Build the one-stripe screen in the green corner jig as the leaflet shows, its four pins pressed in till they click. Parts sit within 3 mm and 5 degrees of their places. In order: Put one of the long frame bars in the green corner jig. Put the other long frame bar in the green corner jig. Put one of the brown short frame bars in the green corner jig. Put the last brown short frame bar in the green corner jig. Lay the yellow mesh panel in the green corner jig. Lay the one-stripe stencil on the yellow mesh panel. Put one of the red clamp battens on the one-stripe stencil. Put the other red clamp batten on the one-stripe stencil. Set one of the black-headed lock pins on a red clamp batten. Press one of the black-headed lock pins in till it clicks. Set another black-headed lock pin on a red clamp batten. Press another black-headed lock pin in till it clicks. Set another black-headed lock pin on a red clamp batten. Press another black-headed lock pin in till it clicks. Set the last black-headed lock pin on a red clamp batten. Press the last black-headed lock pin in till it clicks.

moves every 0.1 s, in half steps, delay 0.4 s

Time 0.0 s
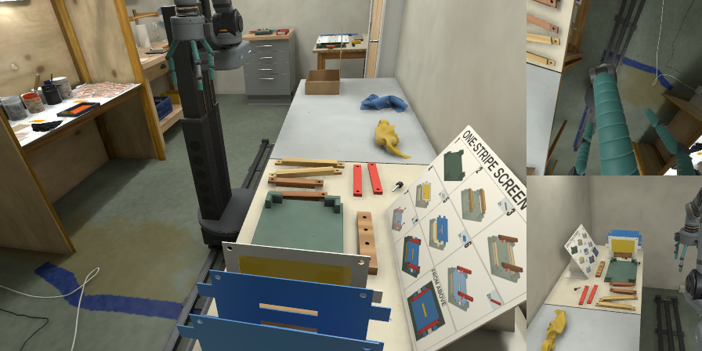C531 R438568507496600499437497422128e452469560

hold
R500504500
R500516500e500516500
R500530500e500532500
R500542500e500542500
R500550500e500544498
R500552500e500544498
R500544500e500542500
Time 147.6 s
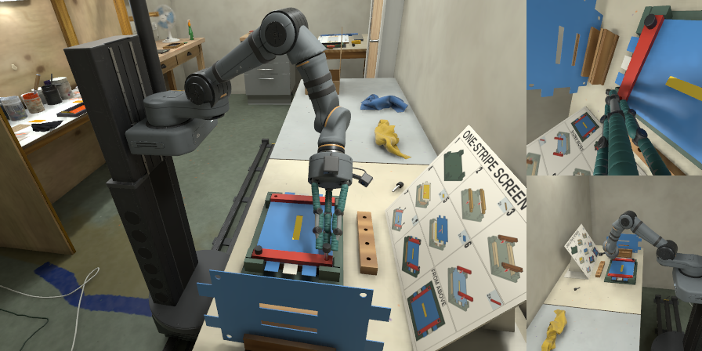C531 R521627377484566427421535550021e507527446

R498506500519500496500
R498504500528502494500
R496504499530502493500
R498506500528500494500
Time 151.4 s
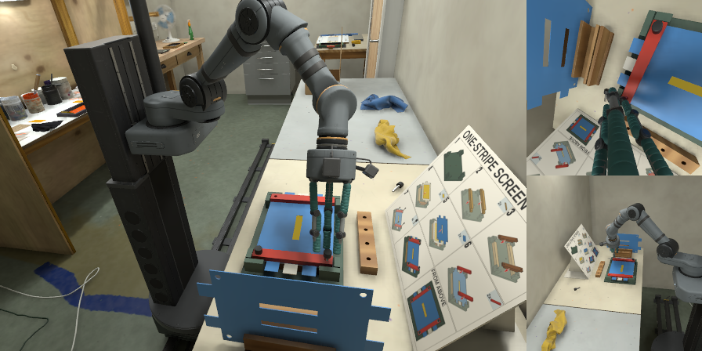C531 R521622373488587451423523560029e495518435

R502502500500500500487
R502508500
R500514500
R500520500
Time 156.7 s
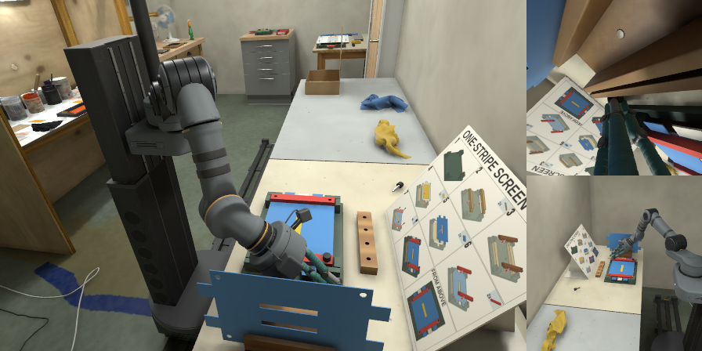C531 R525641355570571491430571511020e460539391

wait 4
R491492502
R481482504
R467464503
R454452506
R445444508
R442442509e446446512
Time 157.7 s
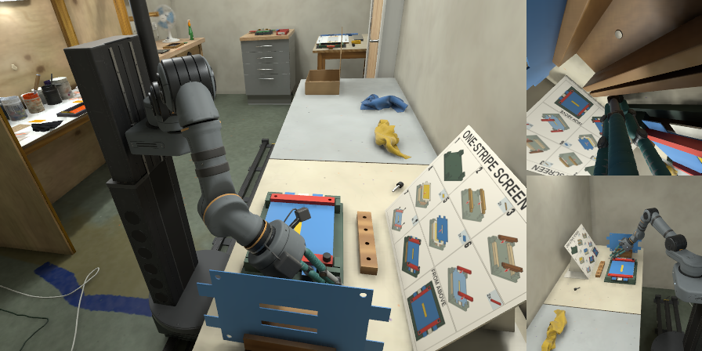C531 R523639355570571490430570511020e458537392

R446442512502502500500
R455448518504504501500
R479460540507494506500
R505474561508480512500
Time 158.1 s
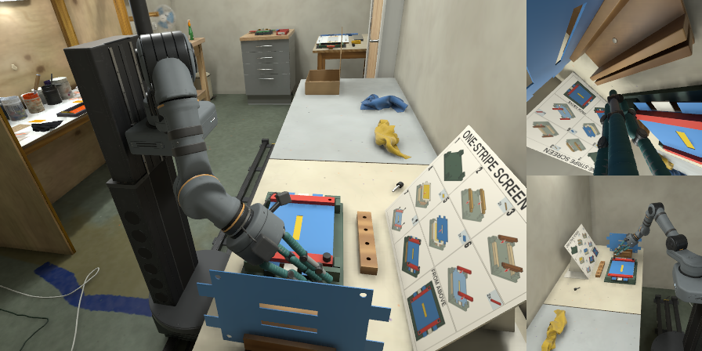C531 R512628357570571490430570511020e449525394

R522484575508468518500
R532490585507460524500
R535492588501456531500
R535492588494454536500
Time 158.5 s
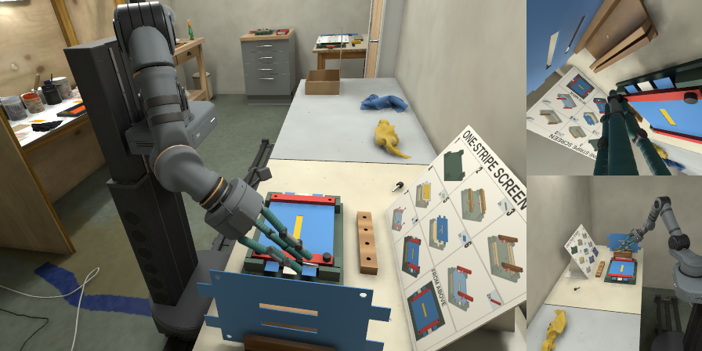C531 R506618365567574495426567510020e445516401

R536494586489454539500
R534492584482452541500
R533492581476450544500
R533490581471452545500
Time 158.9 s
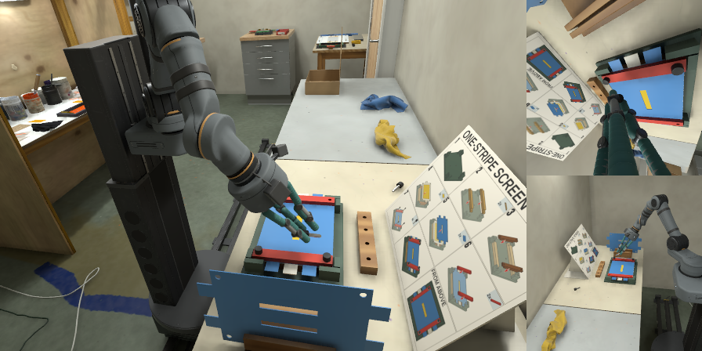C531 R513616383548586514415550485020e456511410

R536488578464452543500
R536488576458450540500
R538488576453448536500
R540486577450446532500
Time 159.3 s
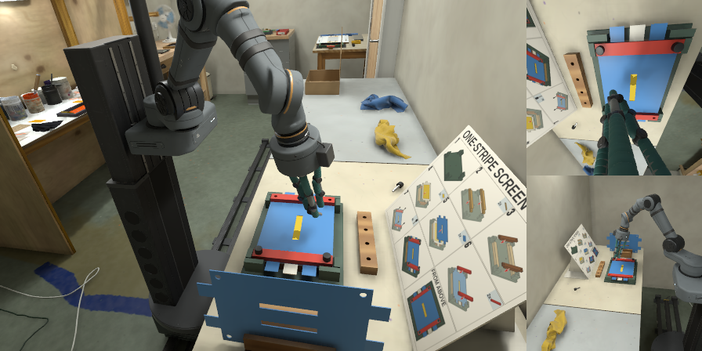C531 R521614404511599508418513444020e473508426

R540486575449446527500
R539490570450446523500
R534502559457454517500
R527518545468464513500
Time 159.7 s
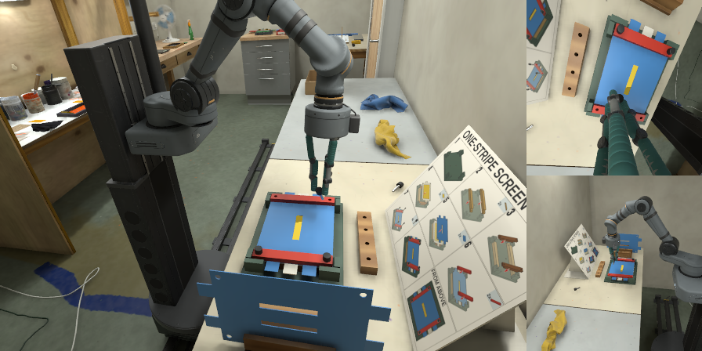C531 R527612418490597478443477421020e489506450

R515536524483478512500
R506546510493490513500
R503542503
R502530502502500502500
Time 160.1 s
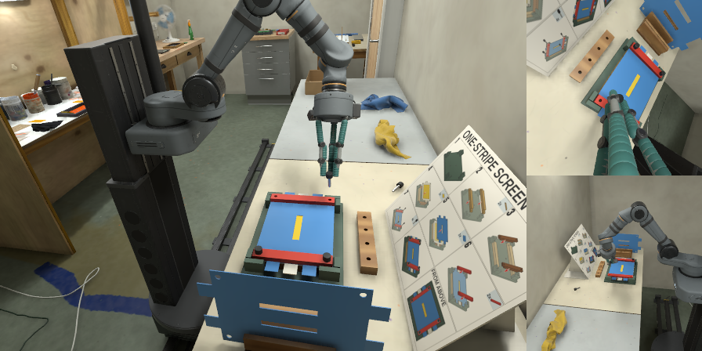C531 R534612431490584446476445420020e499509471

hold
R498502500
hold
hold
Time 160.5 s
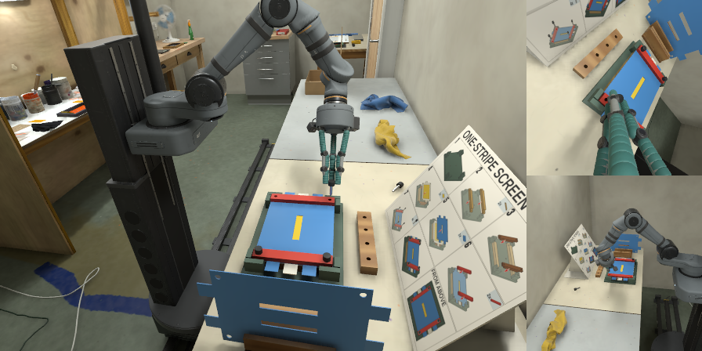C531 R535621432487581443483442421020e506516474

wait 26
R502504502
R501508504
R501510504500502500500
R500510502
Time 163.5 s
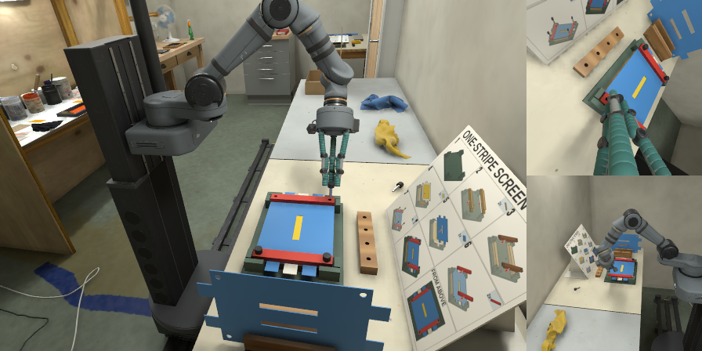C531 R534621432487581443483442420020e506516473

R500510500
R500510500
R500510500
R500510500
